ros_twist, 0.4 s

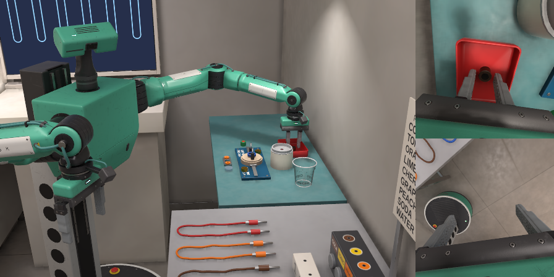R 424 -549 255, 0 0 -100, 0 -100 0, 110. L 655 538 34, -1 0 -100, -91 -41 0, 33. Base. Camera 1022 -1252 812, -36 85 -38, 92 38 -2

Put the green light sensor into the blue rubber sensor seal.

right_twist: {linear: {x: 0.000, y: -0.001, z: 0.000}, angular: {x: 0.00, y: 0.00, z: 0.00}}
right_gripper: {position: 0.110}
left_twist: {linear: {x: -0.120, y: -0.002, z: 0.089}, angular: {x: 0.00, y: -0.02, z: 0.00}}
left_gripper: {position: 0.036}
cmd_vel: {linear: {x: 0.000, y: 0.000}, angular: {z: 0.000}}
